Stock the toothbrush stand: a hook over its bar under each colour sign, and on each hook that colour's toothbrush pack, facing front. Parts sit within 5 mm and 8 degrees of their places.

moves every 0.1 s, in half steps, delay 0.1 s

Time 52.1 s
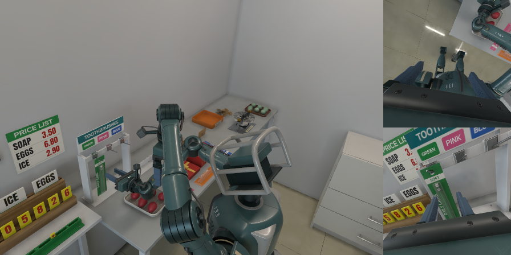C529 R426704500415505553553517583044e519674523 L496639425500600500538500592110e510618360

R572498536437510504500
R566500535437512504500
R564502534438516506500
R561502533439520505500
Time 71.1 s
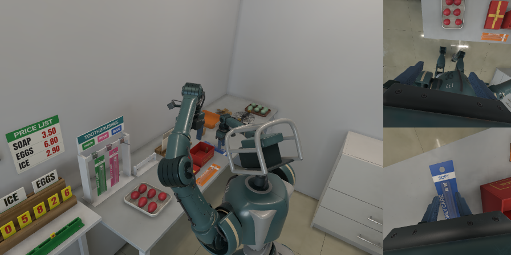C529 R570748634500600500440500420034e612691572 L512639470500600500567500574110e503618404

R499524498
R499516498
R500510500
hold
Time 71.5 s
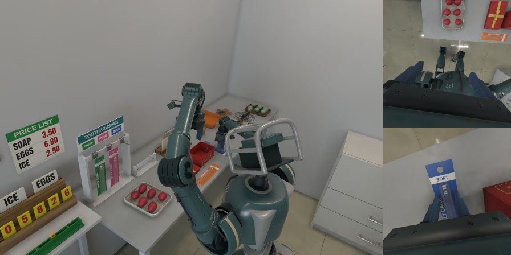C529 R570753634500600500440500420034e611693572 L512639470500600500567500574110e503618404

hold
R500498500500500500487
hold
hold
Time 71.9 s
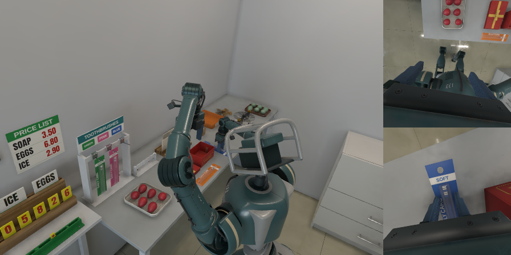C529 R570754634500600500440500420030e611694572 L512639470500600500567500574110e503618404

hold
hold
hold
R500492500
R499476498
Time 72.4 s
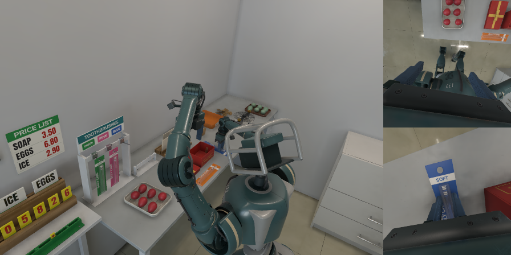C529 R570753634500600500440500420023e611694571 L512639470500600500567500574110e503618404

R496438497e509466500
R494402494
R489386488
R482392480
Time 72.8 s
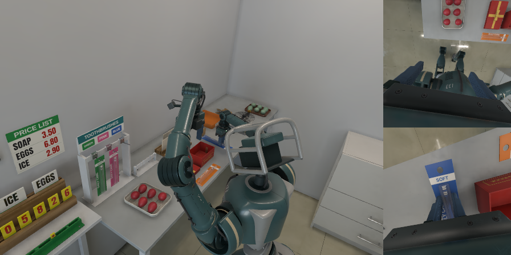C529 R569738633500600500440500420023e612688572 L512639470500600500567500574110e503618404

R471396472501496502500
R466398466502490504500
R460406460506478508500e512462496
R452412453511468512500
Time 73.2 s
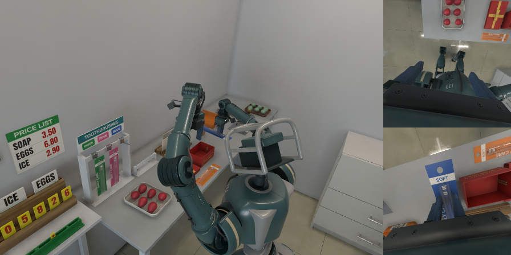C529 R563717627498600501445500417023e613679571 L512639470500600500567500574110e503618404

R448422449513460516500
R442428447516454517500
R441438445518452517500
R438442443520452516500
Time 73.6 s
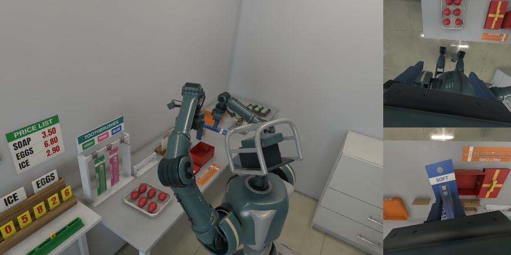C529 R552701616486598510472506404023e617674571 L512639470500600500567500574110e503618404

R438450443524450515500
R438454443528450514500e510488497
R440460444530450513500
R440464444529450512500
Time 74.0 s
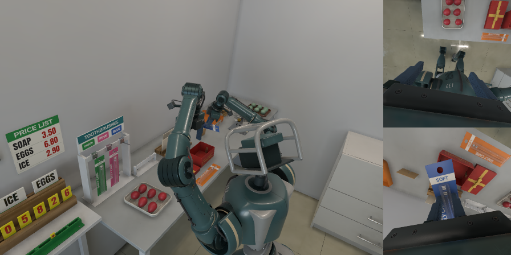C529 R539690604470593520506523403023e619672570 L512639470500600500567500574110e503618404

R438468444532450510500
R438470444535452511500
R441474445539454509500
R441476445540456508500
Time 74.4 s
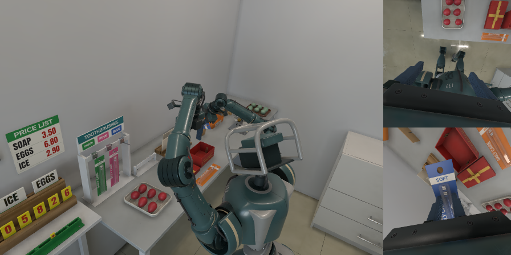C529 R526683592455584529536547419023e618671570 L512639470500600500567500574110e503618404

R438478444541456505500e483490498
R438480444543458504500e480488497
R440480444546460505500
R441484445548462504500
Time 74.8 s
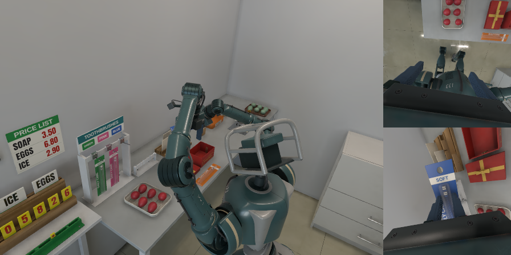C529 R513679580441572537555569452023e614670570 L512639470500600500567500574110e503618404

R441486445548464501500
R440488444550466500500
R438488443552468499500
R438490444554470498500
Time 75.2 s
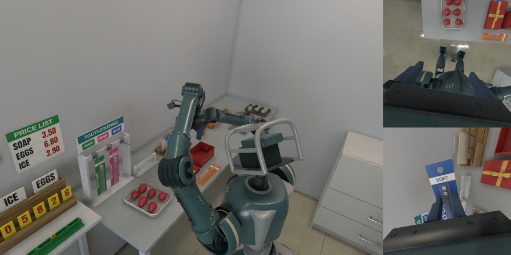C529 R501676569430557544561579495023e607668569 L512639470500600500567500574110e503618404

R438494443554474498500e452482487
R437496441555476500500
R437498441555478498500
R435502442557480497500
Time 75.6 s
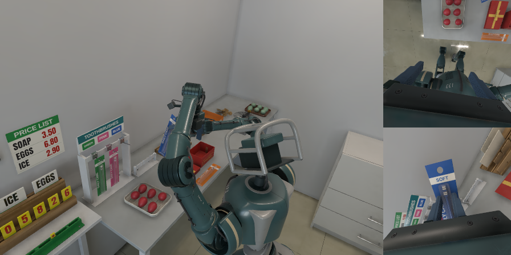C529 R487675557422539549559571538023e596665566 L512639470500600500567500574110e503618404

R432506441557482497500
R431510439556486495500
R429516440554488496500
R428524441554490496500e422496451
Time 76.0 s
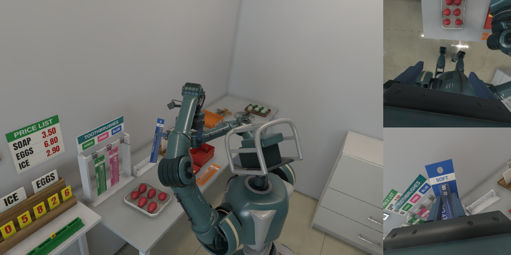C529 R473676544417521552555546569023e582663560 L512639470500600500567500574110e503618404

R425536445553494497500e418504444
R427544448551496498500e417514438
R430560458546498496500
R436570469541500496500
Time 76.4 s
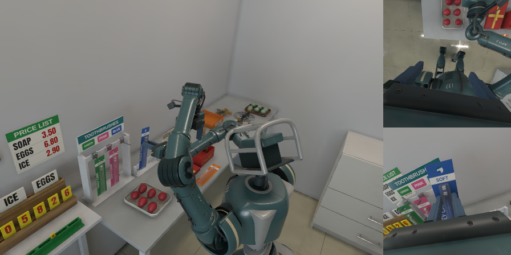C529 R457684533415503553553515584023e564664549 L512639470500600500567500574110e503618404

R448576483526500497500
R460574494511500499500
R474560503
R486540503500500500500
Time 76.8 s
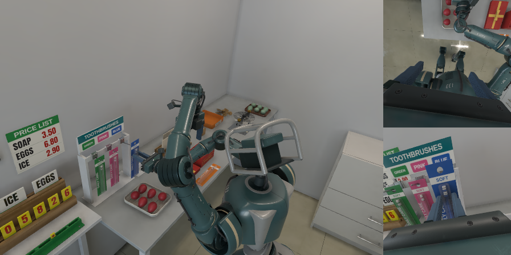C529 R447699530415496553553500585023e553674539 L512639470500600500567500574110e503618404

R495520503
hold
hold
R497498504
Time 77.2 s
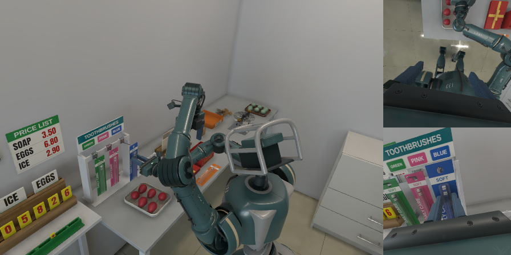C529 R445703530415496553553500585023e551678538 L512639470500600500567500574110e503618404

R492496506
R485496510
R480498513502502499500
R475500516
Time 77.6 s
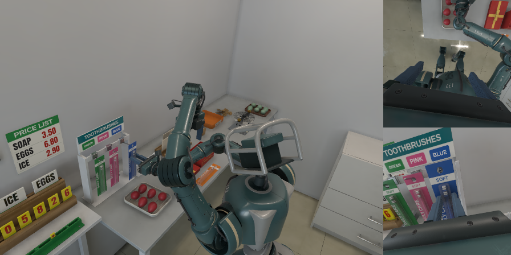C529 R443703532415496553553500585023e551678537 L512639470500600500567500574110e503618404

R475504516
R475504516
R475504518
R480504513
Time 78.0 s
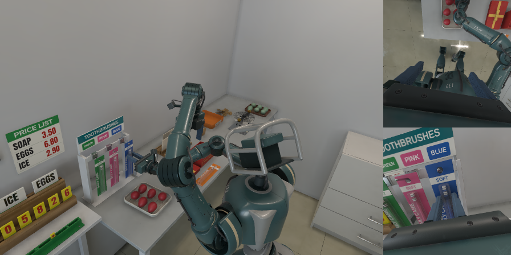C529 R438703535416496554554499584023e549680535 L512639470500600500567500574110e503618404

R486506508
R493506504
R496506502
hold
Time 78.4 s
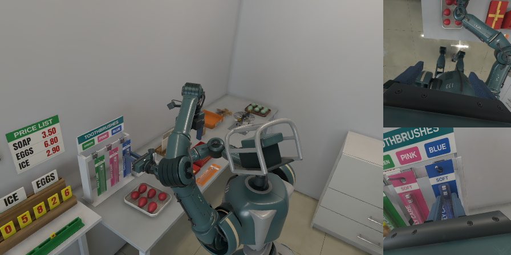C529 R435704537416496553554499584023e548682533 L512639470500600500567500574110e503618404

hold
hold
R500500500500500500517
hold
hold
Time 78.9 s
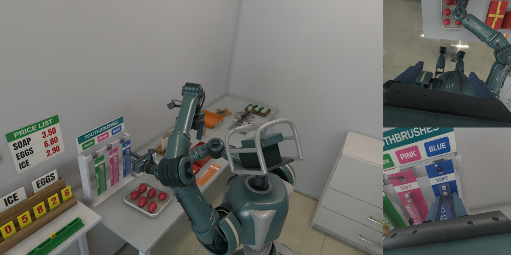C529 R435705537416496553554499584032e548683533 L512639470500600500567500574110e503618404

hold
hold
hold
R511498494500500500530
R521496489e508484511
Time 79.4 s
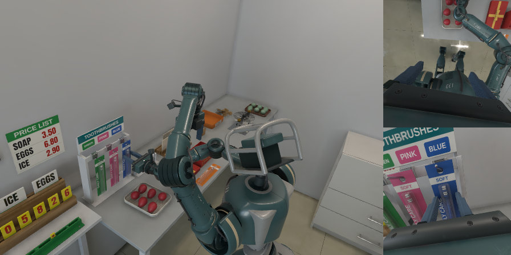C529 R435705537416496553554499584040e548683533 L512639470500600500567500574110e503618404

R536494478e514476518
R549494469e515474519
R557492463
R560492463
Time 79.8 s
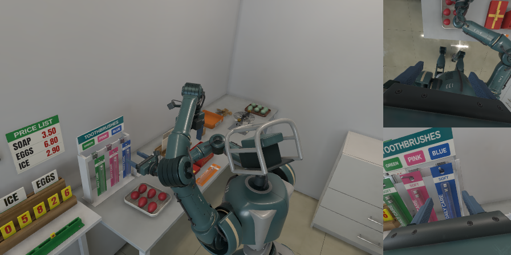C529 R444703531416496553553499585070e550679536 L512639470500600500567500574110e503618404

R560492463
R556492465
R542492473
R527496483
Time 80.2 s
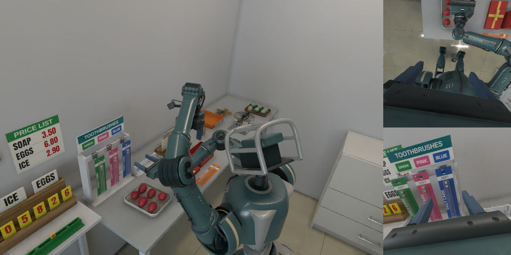C529 R456702524416496553553499585070e553675540 L512639470500600500567500574110e503618404

R514498492
hold
R500500500
hold
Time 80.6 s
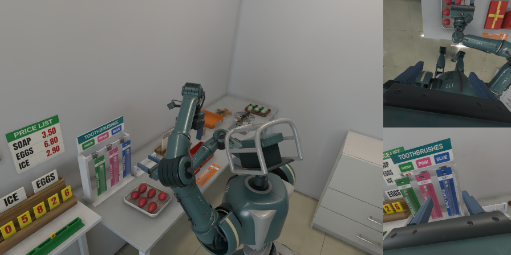C529 R458701522416496553554499584070e554674541 L512639470500600500567500574110e503618404

hold
hold
hold
hold
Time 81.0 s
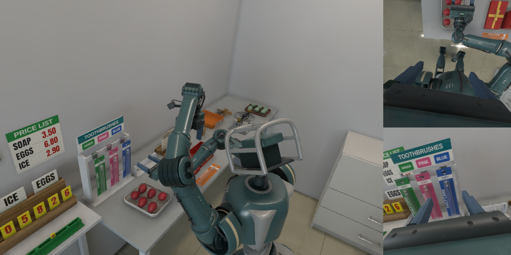C529 R458701522416496554554499584070e554674541 L512639470500600500567500574110e503618404

hold
hold
hold
hold
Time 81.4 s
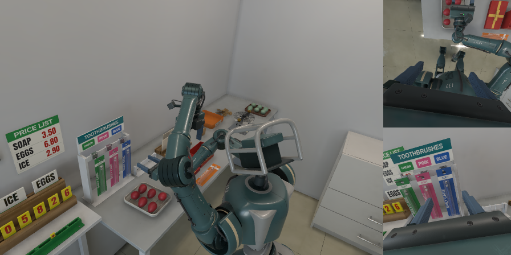C529 R458701522416496554554499584070e554674541 L512639470500600500567500574110e503618404

done
